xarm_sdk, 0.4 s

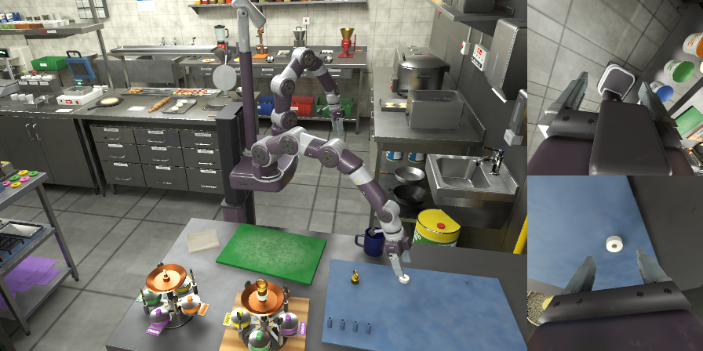R 606 -435 72, 33 -13 -94, 36 93 0, 73. L 318 387 233, 18 -11 -98, 32 -93 16, 94. Base. Camera 397 -1513 1041, -22 84 -50, 97 23 -5
right.set_servo_cartesian([605.9, -435.1, 72.3, -179.8, 20.6, 158.8])
right.set_gripper_position(664)
left.set_servo_cartesian([318.4, 387.5, 233.3, 170.6, -7.9, 20.5])
left.set_gripper_position(850)
base.move(0.0, 0.0, 0.0)

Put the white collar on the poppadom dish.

right.set_servo_cartesian([615.5, -438.5, 50.2, -179.8, 20.6, 158.8])
right.set_gripper_position(411)
left.set_servo_cartesian([318.6, 387.3, 233.3, 170.7, -8.0, 20.5])
base.move(-0.1, 0.0, 0.0)
